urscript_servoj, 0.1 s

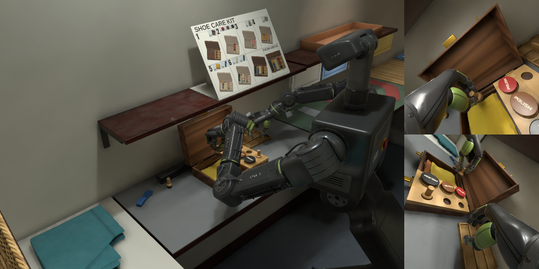R joints 56 69 -69 107 80 -34 -12, 499 -251 72, 21 8 -97, 68 70 21, 28, tips 15 25 125, 23 69 125, 6 69 125, -10 41 66, -21 39 59. L joints 54 12 -55 98 18 -86 49, 551 -13 113, 16 -3 -99, -97 19 -16, 5, tips 15 -36 124, 24 -57 125, 6 -54 125, -10 -43 56, -22 -42 51. Torso joints 392. Base. Camera -245 1056 913, 56 -68 -48, -79 -60 -6
servoj([0.9774, 1.2058, -1.2026, 1.8758, 1.3885, -0.5928, -0.2119]) # right
rq_move(179) # right
set_thumb([0.015, 0.025, 0.125]) # right
set_index([0.023, 0.069, 0.125]) # right
set_middle([0.006, 0.069, 0.125]) # right
set_ring([-0.010, 0.041, 0.066]) # right
set_little([-0.021, 0.039, 0.059]) # right
servoj([0.9357, 0.2126, -0.9683, 1.7178, 0.3125, -1.5021, 0.8478]) # left
rq_move(242) # left
set_thumb([0.015, -0.036, 0.124]) # left
set_index([0.024, -0.057, 0.125]) # left
set_middle([0.006, -0.054, 0.125]) # left
set_ring([-0.010, -0.043, 0.056]) # left
set_little([-0.022, -0.042, 0.051]) # left
set_torso([0.392])
set_base([0.000, 0.000, 0.0000])

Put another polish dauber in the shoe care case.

servoj([1.0162, 1.1544, -1.2018, 1.7347, 1.6545, -0.6526, -0.5801]) # right
rq_move(180) # right
set_thumb([0.015, 0.025, 0.124]) # right
set_little([-0.021, 0.039, 0.060]) # right
servoj([0.9592, 0.1254, -1.0099, 1.6670, 0.2686, -1.5519, 0.9139]) # left
rq_move(255) # left
set_thumb([0.014, -0.046, 0.121]) # left
set_index([0.023, -0.050, 0.123]) # left
set_middle([0.006, -0.051, 0.124]) # left
set_ring([-0.011, -0.042, 0.056]) # left
set_base([0.000, 0.000, -0.0001])
